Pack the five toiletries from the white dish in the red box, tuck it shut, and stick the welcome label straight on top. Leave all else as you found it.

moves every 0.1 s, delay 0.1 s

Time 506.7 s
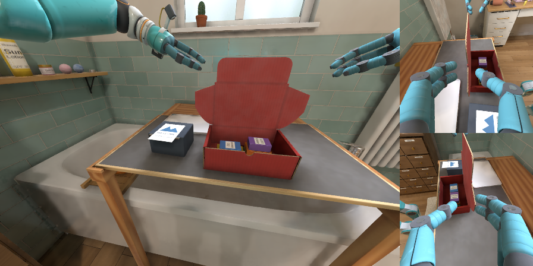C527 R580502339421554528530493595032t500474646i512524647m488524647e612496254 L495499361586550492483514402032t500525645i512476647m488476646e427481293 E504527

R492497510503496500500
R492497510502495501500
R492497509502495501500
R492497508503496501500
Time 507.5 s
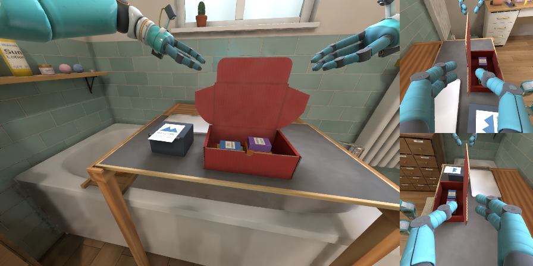C527 R573499346416550522518487598032t500475646i512524647m488524647e605490264 L495499361586550492483514402032t500525645i512476647m488476646e427481293 E504527

hold
hold
hold
R495501502t500506500i500495500m500495500 L505500500t500496501i500505500m500504501
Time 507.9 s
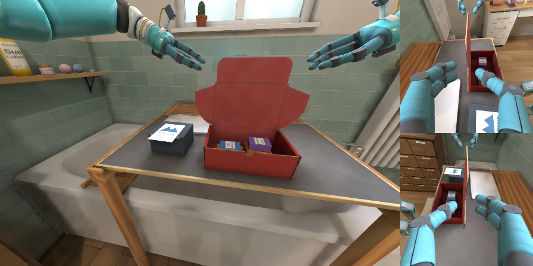C527 R572499347416550521517486598032t500475646i512524647m488524647e604490265 L495499361586550492483514402032t500525645i512476647m488476646e427481293 E504527

R490501503 L509500500500501500500
R486501504t500506500i500495500m500495500 L513500499t500496500i500505500m500504500
R484502504500501500500t500506500i500494500m500494500 L515500498500501500500t500494500i500505500m500506500
R482502504t500506500i500495500m500495500 L517500498t500494500i500505500m500506500
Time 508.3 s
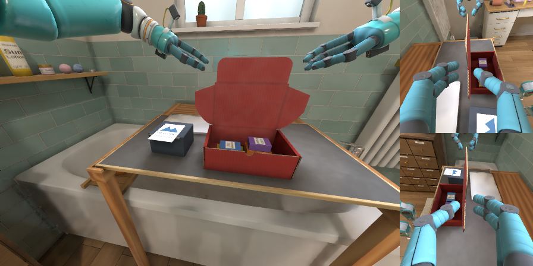C527 R567499349416550521517486598021t500481646i512519647m488519647e602492265 L499499360586550491482514403024t500521646i512480647m488480647e431481294 E504527

R482501504t500506500i500494500m500494500 L518499498i500505500
R482500504t500506500i500494500m500494500 L517499497500501500500t500494500i500505500m500506500
R483500503t500506500i500494500m500494500 L516500497t500494500i500505500m500506500
R486500503t500506500i500494500m500494500 L514501498t500494500i500505500m500506500
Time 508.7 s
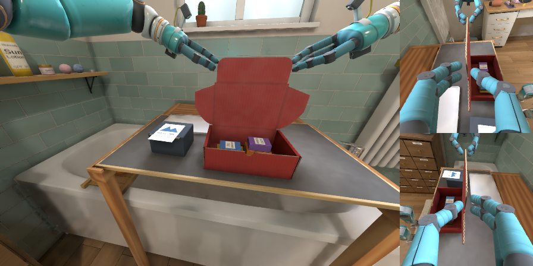C527 R559500350416550522517486598008t500488646i512512647m488512647e600494267 L507499359586550490481514403011t500514646i512486647m488486647e435480294 E504527

R489501502t500506500i500494500m500494500 L511500498t500494500i500505500m500506500
R491500501t500501500i500499500m500494500 L509500498t500494500i500505500m500506500
R492500501t500506497i500494497m500495498 L507500499t500499500i500506500m500506500
Rt500513493i500488494m500491495 L504500500t500496498i500503499m500503499
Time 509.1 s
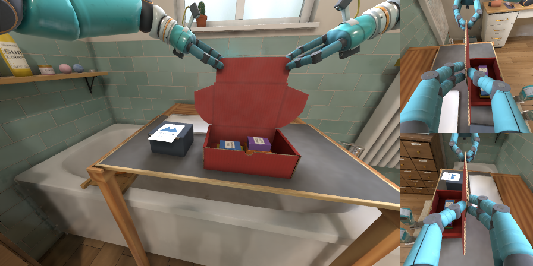C527 R555499351416550522518486597000t500491646i512510648m488507648e598495267 L511499358586550490481514403000t500509646i512490647m488492647e437481294 E504527

R497501500501500500500t500519489i500484492m500487492 L502500500501500499500t500489494i500508496m500507496
R498502499504500499500m500488493 L501502498504500499500t500481490i500512493m500511493
R498503498507500499500i500484493 L500503497507500499500t500480489i500514493m500513493
R498504495511500498500m500488494 L499504495511500498500t500481490
